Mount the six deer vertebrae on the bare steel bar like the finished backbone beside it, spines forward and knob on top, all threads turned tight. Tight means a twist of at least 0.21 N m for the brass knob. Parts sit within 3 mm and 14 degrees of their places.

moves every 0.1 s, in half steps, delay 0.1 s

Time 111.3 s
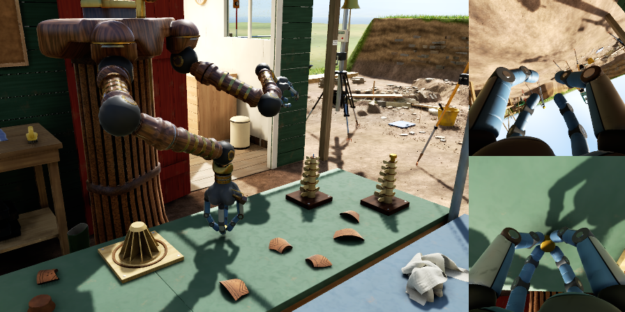C519 R492680579501600499400501509022t500480678i522500679m500522679r480500679e423563516 L583615838562564545430520568049t500534679i534500679m500466679r466500679e540595706

R543436542485500488500
R559442558484500485500
R570448564481500483500
R570454566482500485500
R570458566482500485500e606490560
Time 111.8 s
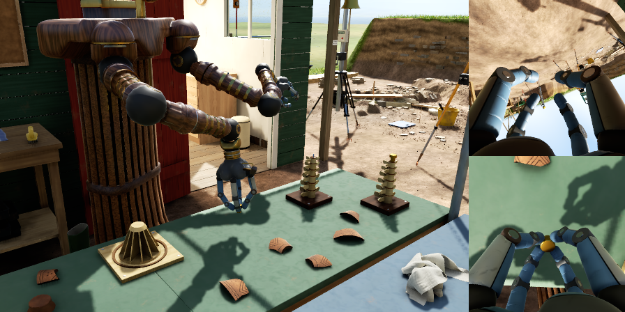C519 R507664592514598484401515508022t500480678i522500679m500522679r480500679e440557522 L583616838562564545430520568049t500534679i534500679m500466679r466500679e539595706

R570460566484500485500e602488566
R571462568484500485500
R573464567485500486500
R572462566487498488500
R572460564490498491500
